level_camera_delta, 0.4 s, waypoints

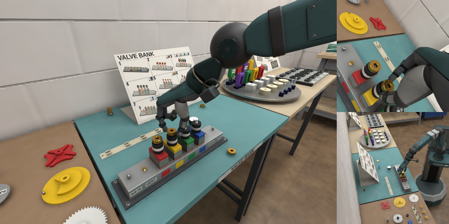R 6 239 345, 0 100 0, -87 0 50, 14, tips 14 27 125, 16 68 125, 6 45 70. Base. Camera 360, -1 47 88, 100 2 0

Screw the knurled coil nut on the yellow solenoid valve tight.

R500500500500500500489t485508500i514493500m500500499 B500500500
